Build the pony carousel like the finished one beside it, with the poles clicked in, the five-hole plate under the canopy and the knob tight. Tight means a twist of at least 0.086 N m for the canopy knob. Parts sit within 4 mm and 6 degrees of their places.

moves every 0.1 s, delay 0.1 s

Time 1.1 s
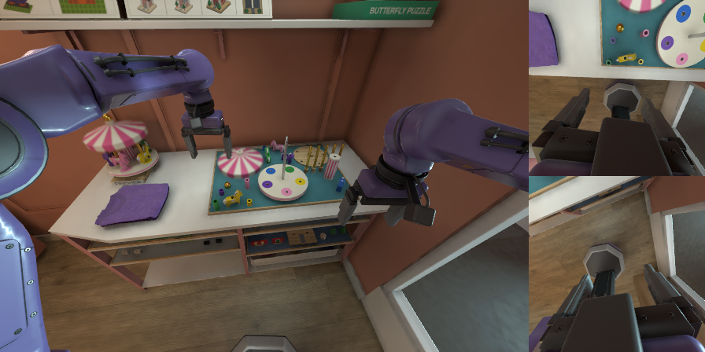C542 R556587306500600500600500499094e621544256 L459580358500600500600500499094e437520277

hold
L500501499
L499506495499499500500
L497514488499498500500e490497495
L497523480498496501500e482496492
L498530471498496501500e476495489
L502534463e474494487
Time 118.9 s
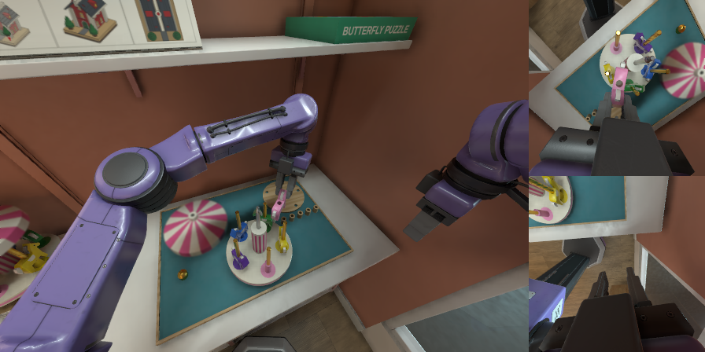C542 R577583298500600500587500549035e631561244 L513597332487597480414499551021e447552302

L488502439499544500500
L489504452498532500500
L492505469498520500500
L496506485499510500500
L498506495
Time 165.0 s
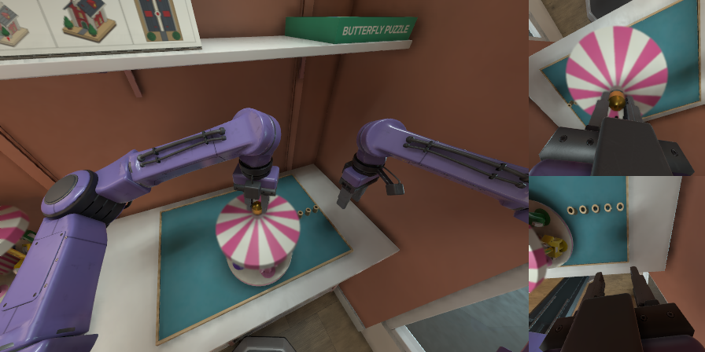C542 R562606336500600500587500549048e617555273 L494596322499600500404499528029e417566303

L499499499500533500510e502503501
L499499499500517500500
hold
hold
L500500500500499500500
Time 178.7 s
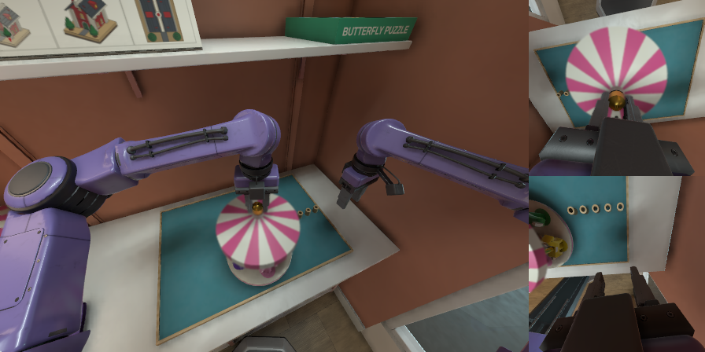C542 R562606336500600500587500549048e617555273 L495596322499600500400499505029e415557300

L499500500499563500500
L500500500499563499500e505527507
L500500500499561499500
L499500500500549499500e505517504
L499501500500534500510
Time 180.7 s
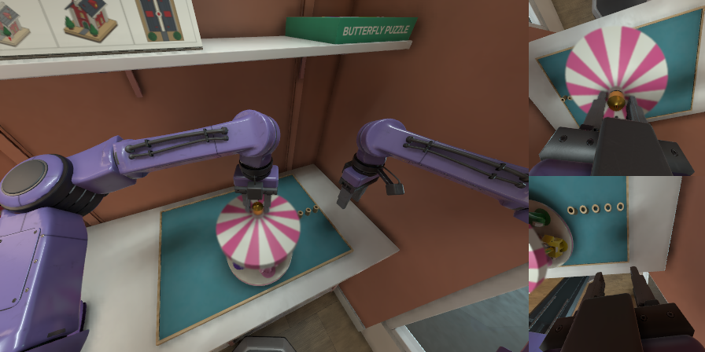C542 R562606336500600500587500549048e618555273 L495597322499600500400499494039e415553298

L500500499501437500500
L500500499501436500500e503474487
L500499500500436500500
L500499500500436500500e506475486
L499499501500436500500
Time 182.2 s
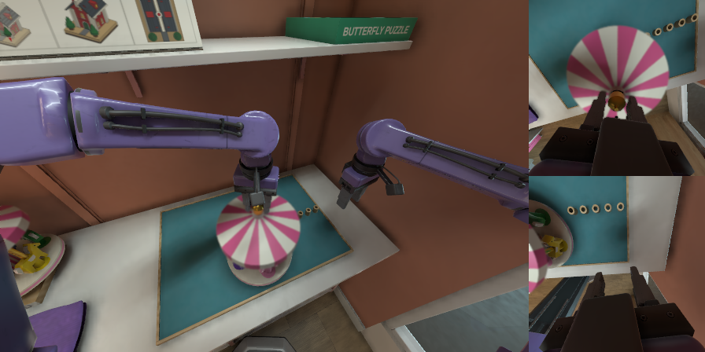C542 R562606336500600500587500549048e618555273 L495597322499600500600501498039e430518275

L499499500501437500500e526485476
L500500500501437500500
L500500500500436500500
L500500500500439500500e528493479
L500499500500451500500
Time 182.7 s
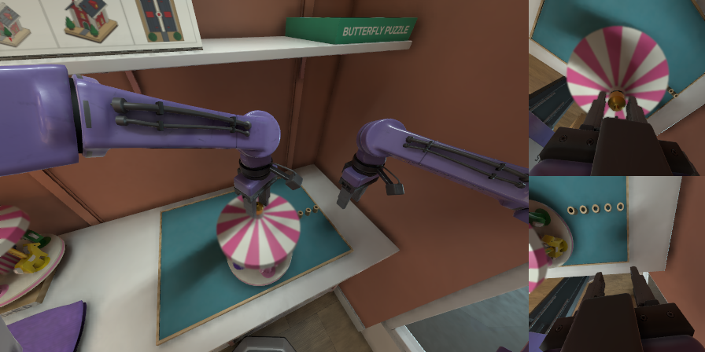C542 R562606336500600500587500549048e618555273 L495597322500600500554500584039e442512264

L500500500500466500487
L499500500500483500500
L499500500500495500500
hold
hold
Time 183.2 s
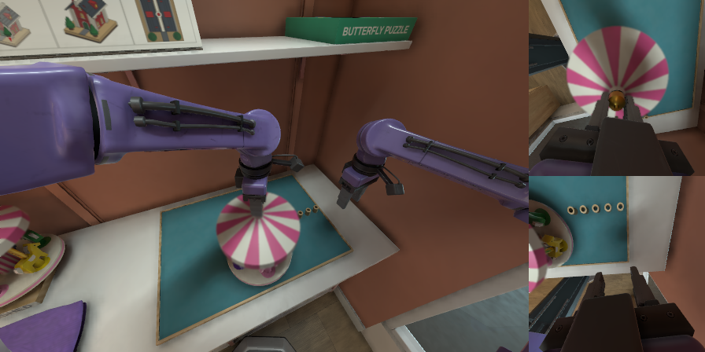C542 R562606336500600500587500549048e618555273 L495596322500600500507500600029e449510259

L499500500500501500496
hold
hold
L499501500500508500500
L499501500500519500500
L499501500500536500500
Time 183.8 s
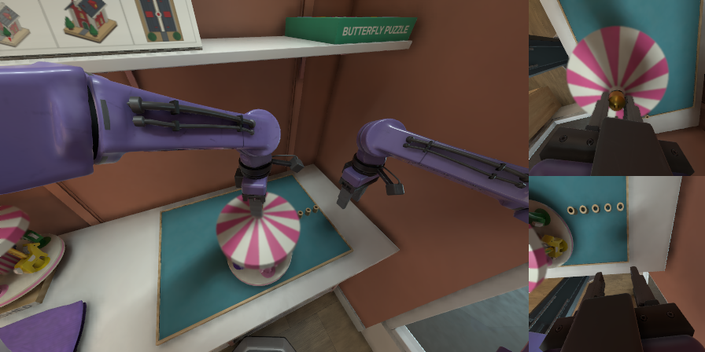C542 R562606336500600500587500549048e617555273 L495596322500600500510500599029e448511259

L499501500500550500500e476505518
L499501500500558500500
L499501500499561500500e470511525
L499501500499561500500
L499501500499562500500
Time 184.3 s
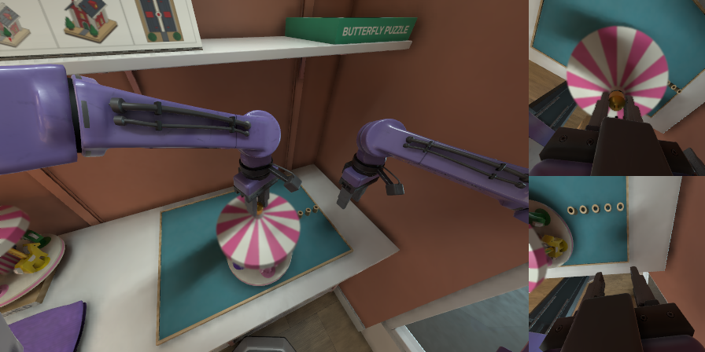C542 R562606336500600500587500549048e618555273 L495597322499600500576500565029e438513267

L499501500499562500500e474517524
L499501500499562500500
L499501500499562500500
L499501500499561499500e479522523
L499501500500561499500
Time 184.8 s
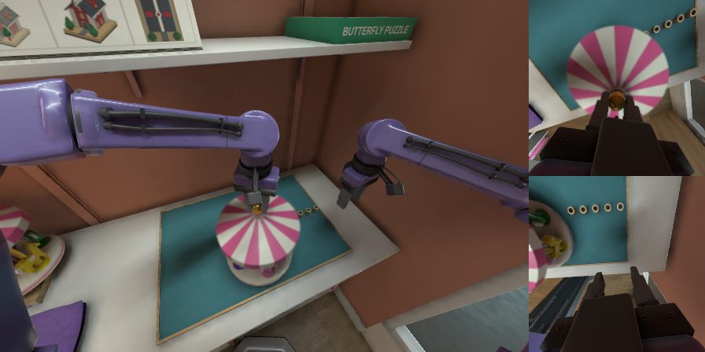C542 R562606336500600500587500549048e618555273 L495597322499600500596501473029e427520277

L499501500500561500500e482525522
L499500500500562500500
L499500500499562500500
L500500500499562500500e489525518
L500500500499562500500
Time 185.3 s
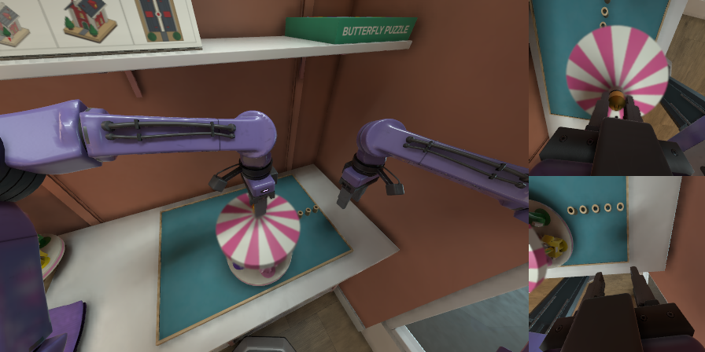C542 R562606336500600500587500549048e618555273 L495597322500600500530500405029e419531286

L500500500500561500500e492527517
L499500500499561500500
L499500500499561500500
L499500500500562500500e496526514
L499500500500562500500
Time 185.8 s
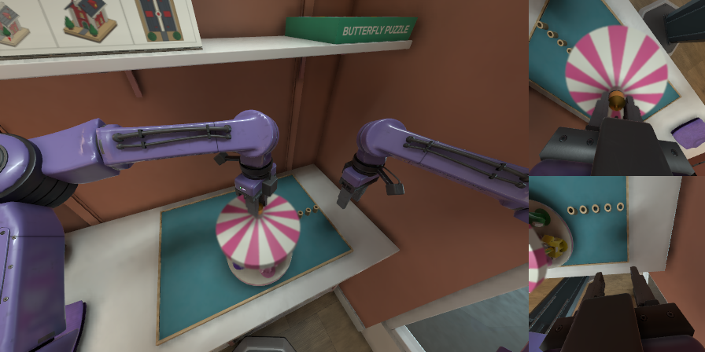C542 R562606336500600500587500549048e618555273 L495597322499600500437499422029e416542294

L500500500500562500500e498528513
L500500500499561500500
L500500500499561500500e501528511
L500500500499562499500
L500500500500562499500
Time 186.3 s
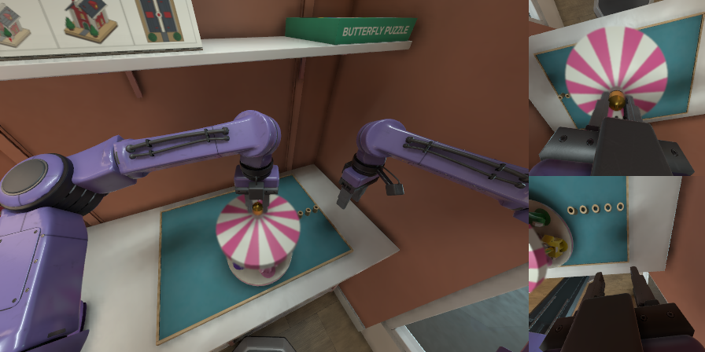C542 R562606336500600500587500549048e618555273 L495597322499600500400499509029e415555299

L499500500500562499500e503528508
L499500500500561500500
L499500500499561500500
L499500500499559500500
L499500500499548500500
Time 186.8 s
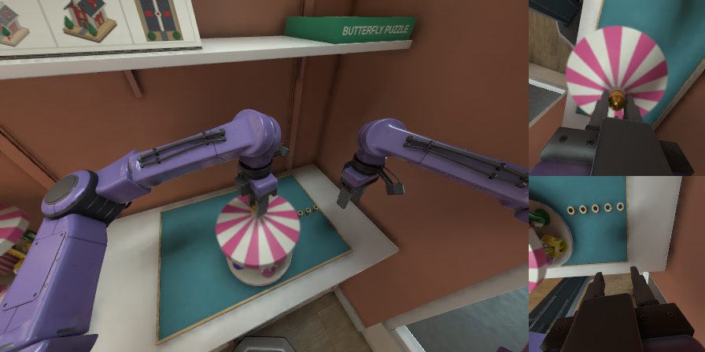C542 R562606336500600500587500549048e617555273 L494596322499600500453500588029e417566303

L499501500500534500510
L499501500500518500500
hold
hold
L501499499500498500500
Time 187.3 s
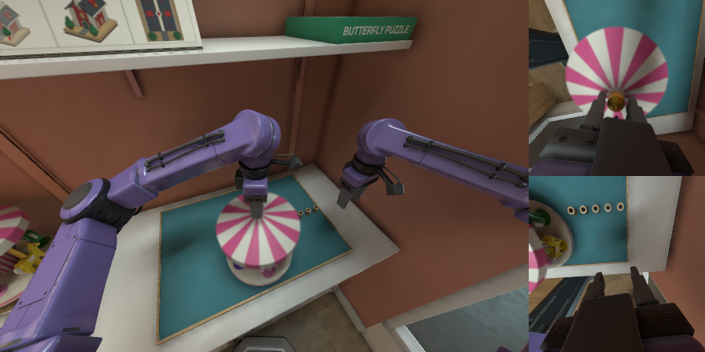C542 R562606336500600500587500549048e618555273 L494597322500600500502500600039e418572304

L501499499500491500500
L500500500500481500500
L499500500500464500500
L499500500500450500500
L500499500500440500500
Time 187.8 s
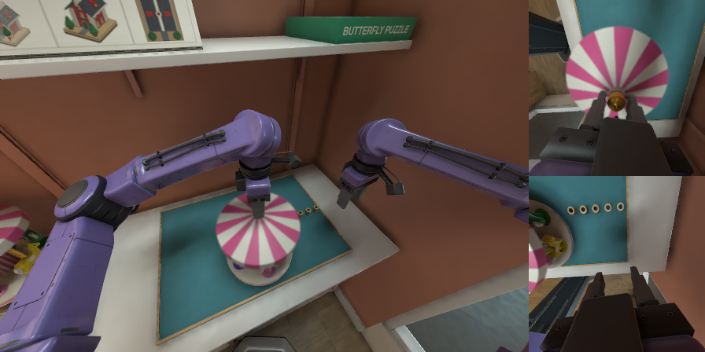C542 R562606336500600500587500549048e618555273 L495597322499600500479500598039e418569303

L500500500500438500500e494473492
L500500500501437500500
L500500499501437500500e497475491
L500499500501437500500
L500499500500437500500
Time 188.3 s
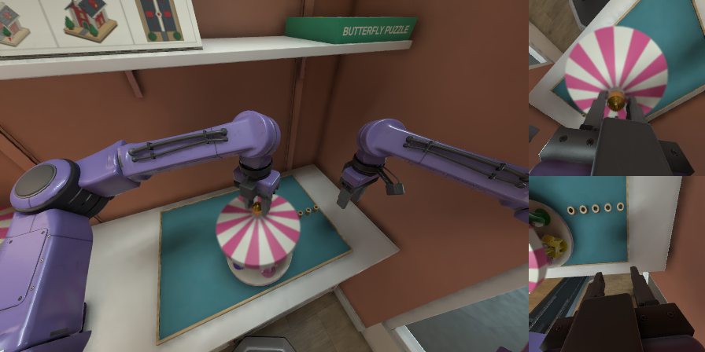C542 R562606336500600500587500549048e618555273 L495597322499600500407499537039e415556300

L500499500500437500500e500474489
L500500499500438500500
L500500499500438500500
L500500500501437500500e504475486
L500499500501437500500
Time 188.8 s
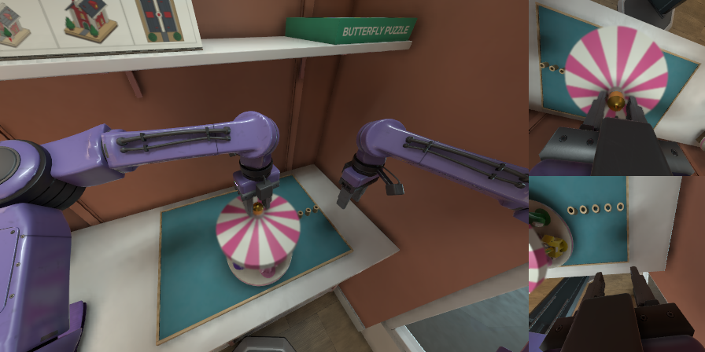C542 R562606336500600500587500549048e618555273 L495597322499600500419499442039e416543294

L500500500500437500500
L500499500500437500500e508475484
L500499500500437500500
L500499500500438500500e511477483
L500500500500438500500
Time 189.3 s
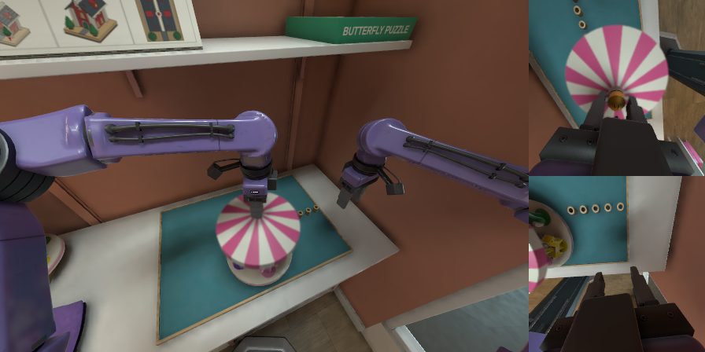C542 R562606336500600500587500549048e618555273 L495597322500600500506500400039e419532287

L500500500501437500500e514477481
L500500500501437500500
L500500499500437500500
L499500500500437500500e521480478
L500499500500437500500
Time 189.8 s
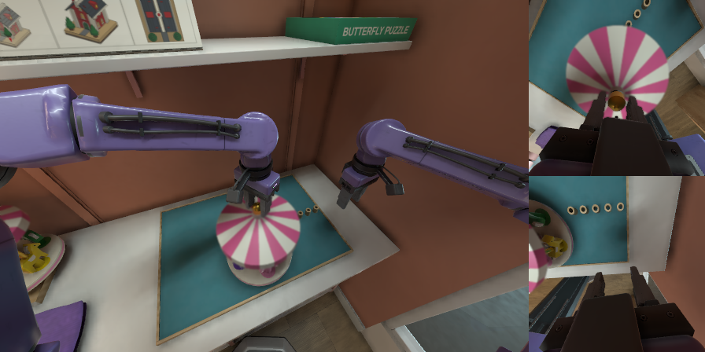C542 R562606336500600500587500549048e618555273 L495597322500600500588500452039e427521278

L500499500500438500500e523484478
L500499500500438500500
L499500500500440500500e525488478
L500500500501451500500
L500500500500466500487
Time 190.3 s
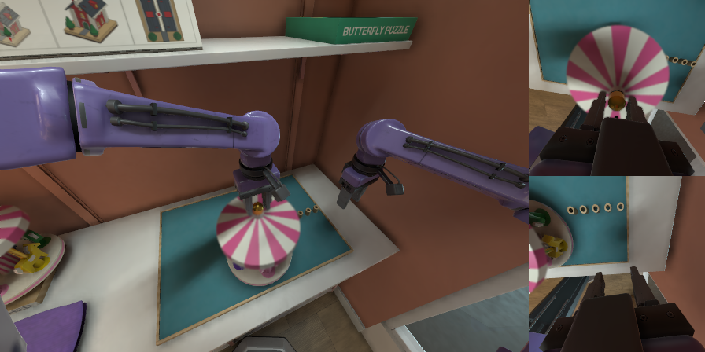C542 R562606336500600500587500549048e618555273 L495597322500600500588500548039e438513267

L500500500500483500500
L499500500500495500500
L499500500
hold
L499500500500501500495
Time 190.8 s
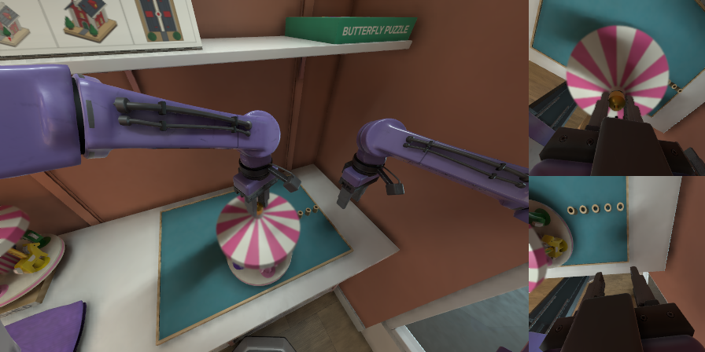C542 R562606336500600500587500549048e617555273 L495597322500600500570500572029e442512264

hold
hold
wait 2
L499500500500508500500
L499500500500519500500e490503509
L499500500500536500500
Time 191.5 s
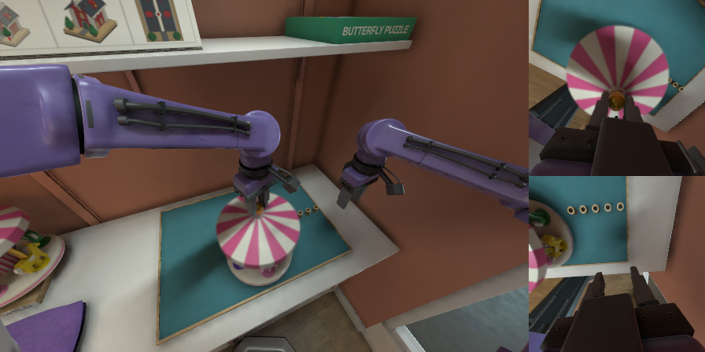C542 R562606336500600500587500549048e617555273 L495597322500600500574500567029e442512264

L499500500500550500500
L499500500499559500500e474514523
L499500500499561500500
L499500500499562500500e474519525
L499500500500562500500
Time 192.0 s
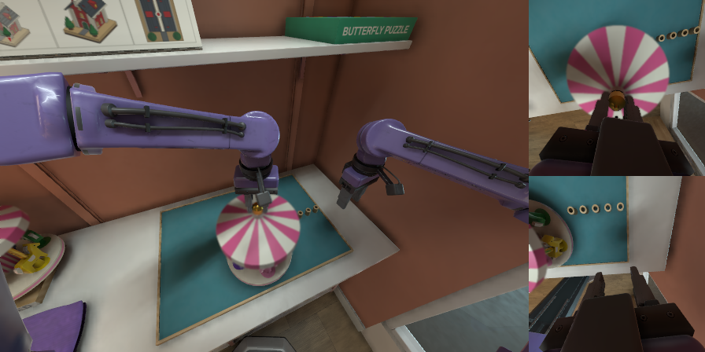C542 R562606336500600500587500549048e618555273 L495597322499600500600501491029e432516272

L500500500500562500500e478522524
L500500500499562500500
L500500500499562500500
L500500500499562499500e484524520
L500500500499562499500
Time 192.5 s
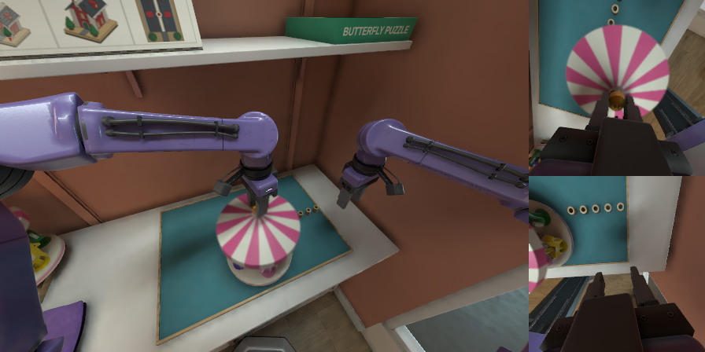C542 R562606336500600500587500549048e618555273 L495597322499600500546501411029e423526283

L500500500499562500500e487527519
L500500500499562500500
L500500500499562500500
L500500500499562500500e492526515
L500500500500562500500
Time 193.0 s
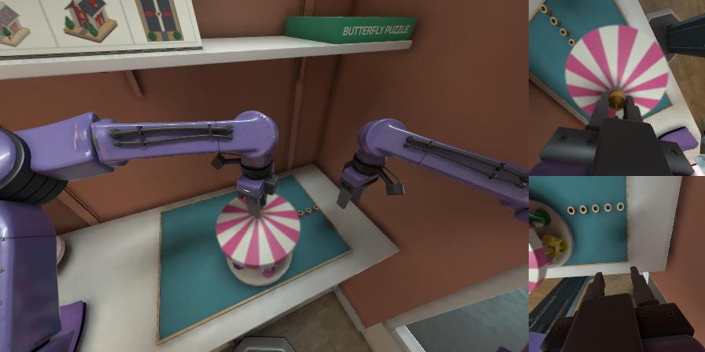C542 R562606336500600500587500549048e618555273 L495597322499600500451499413029e417537291

L500500500500562500500
L500500500499560499500e496526513
L500500500499548500500
L499500500500533500500
L499500500500517500500
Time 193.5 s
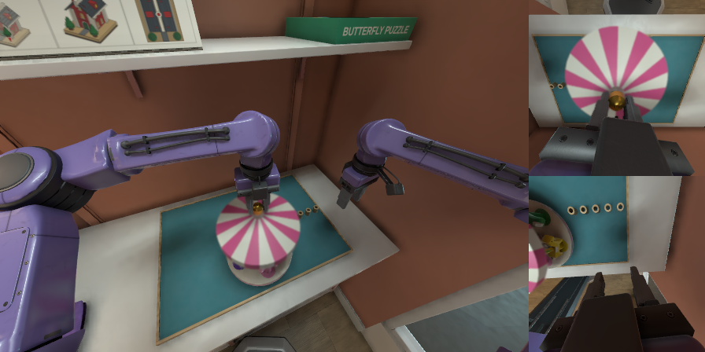C542 R562606336500600500587500549048e618555273 L495597322499600499401499484029e415549297

L500500500500507500500
hold
hold
hold
L499500500500508500508
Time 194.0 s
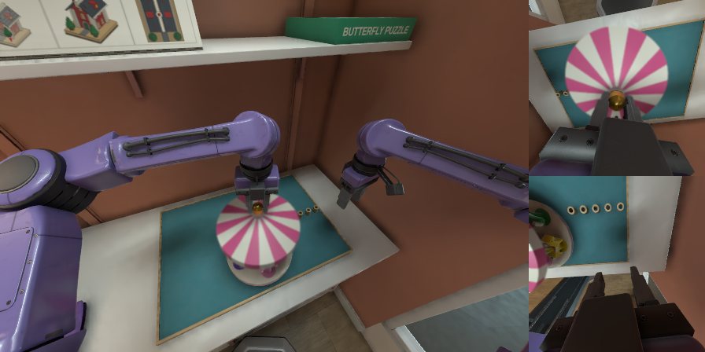C542 R562606336500600500587500549048e618555273 L495597322499600500400499494029e415550298

L499500500500518500500
L499500500500530500500e499516506
L499500500500537500500
L500500500500542500500
L499500499500544500508
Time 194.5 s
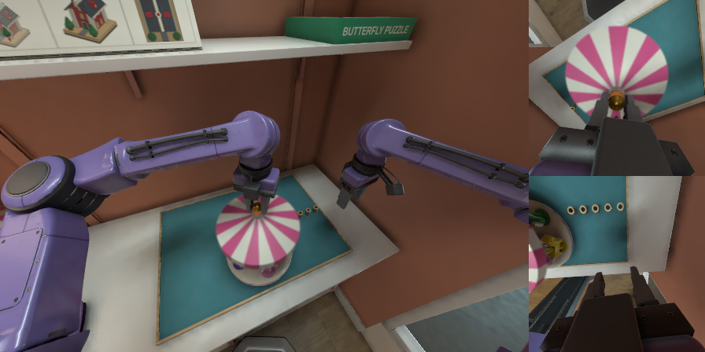C542 R562606336500600500587500549048e618555273 L495597322500600500405500532030e415555299

L499501499500544500500e503521507
L499501499499543500500
L500501500499536500500
L500500500499528500500
L500500500500516500500
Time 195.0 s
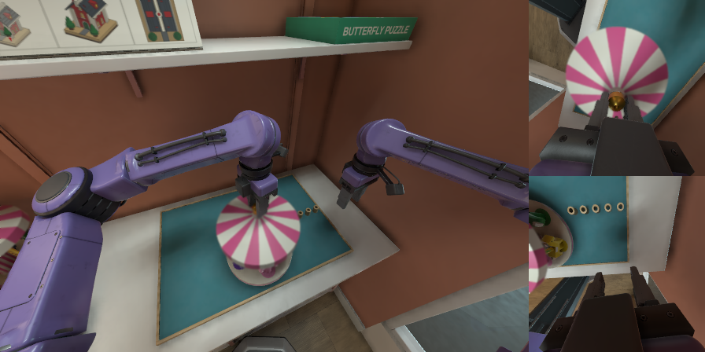C542 R562606336500600500587500549048e618555273 L495597322500600500444500583030e416563302

hold
L500500500500502500500
hold
hold
L500500500500508500492
L500500500500516500500
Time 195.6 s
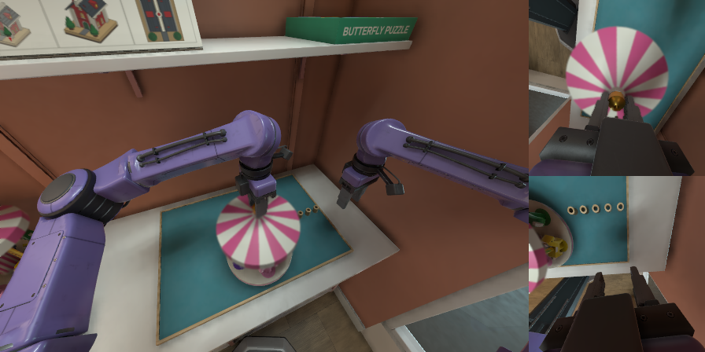C542 R562606336500600500587500549048e618555273 L495597322499600500452500588030e416564302

L500500500500522500500
L500500500500522500500e503513503
L500500500500515500500
hold
hold
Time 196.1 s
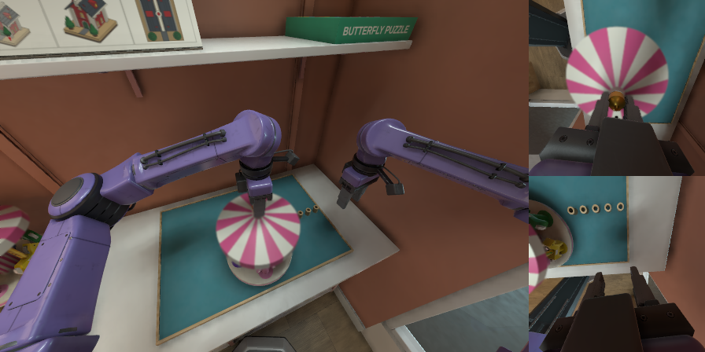C542 R562606336500600500587500549048e618555273 L495597322499600500478500598029e418568303

hold
L500500500500501500514
hold
hold
hold
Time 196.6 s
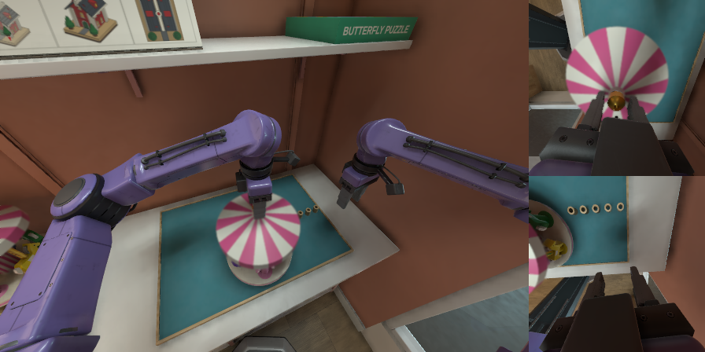C542 R562606336500600500587500549048e618555273 L495597322499600500480500598043e418568303

L500498500
L500495500
L499487499
L499477498
L497469492
L494466483
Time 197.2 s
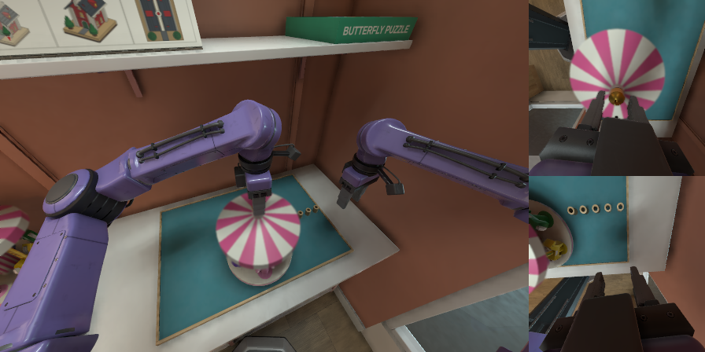C542 R562606336500600500587500549048e618555273 L494591321499600500480500598043e418565303

L488473471
L484483461
L481493456e476491488
L482498458
L486500467
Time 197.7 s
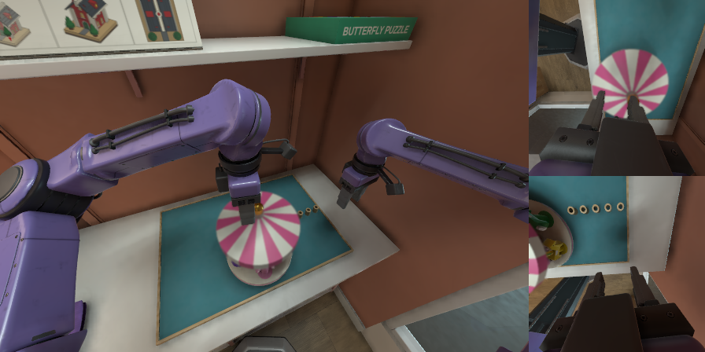C542 R562606336500600500587500549048e618555273 L488582306500600500480499598043e411555298

L492500479
L496500489
hold
hold
hold
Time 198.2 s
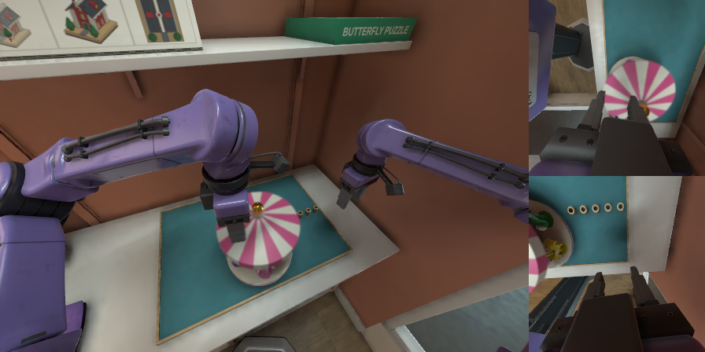C542 R562606336500600500587500549048e618555273 L485582299499600500480500598043e406554295

hold
hold
hold
hold
hold
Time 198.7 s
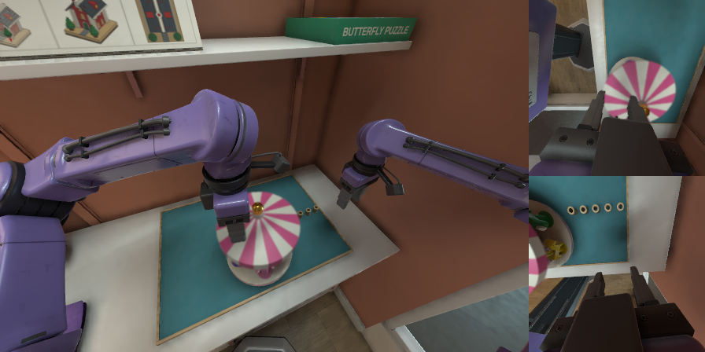C542 R562606336500600500587500549048e618555273 L485582299499600500480500598043e406554295

hold
hold
hold
hold
hold
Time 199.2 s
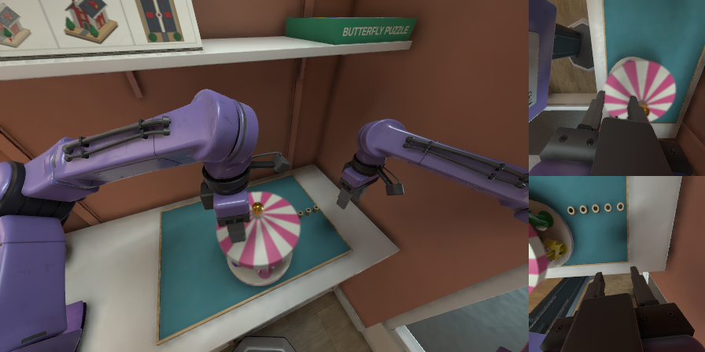C542 R562606336500600500587500549048e618555273 L485582299499600500480500598043e406554295

done
